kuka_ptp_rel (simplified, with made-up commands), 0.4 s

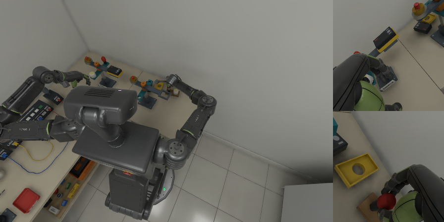R joints 78 21 -97 75 53 -49 51, 606 -39 78, 0 0 -100, 94 33 0, 22, tips 15 27 124, 24 64 125, 6 64 125, -10 40 60, -21 39 54. L joints 83 114 -67 130 102 -63 2, 309 409 297, 1 -1 -100, -97 26 -1, 45, tips 15 -16 124, 24 -77 125, 6 -77 125, -10 -40 66, -22 -39 59. Torso joints 454. Base. Camera -96 -225 1017, 46 14 -88, 27 -96 -1

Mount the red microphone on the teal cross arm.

R: PTP_REL {A1 7.66, A2 -1.75, A3 2.17, A4 7.54, A5 4.13, A6 -9.67, A7 4.21}
R: GRIP(7.1)
R: SET_ring({ring_x -0.4, ring_y 1.2, ring_z -2.5})
R: SET_little({little_x -0.4, little_y 1.5, little_z -2.0})
L: PTP_REL {A1 0.04, A2 -0.07, A3 0.19, A4 -0.13, A5 0.14, A6 -0.22, A7 -0.03}
L: GRIP(45.5)
SET_torso({t1 -1.2})
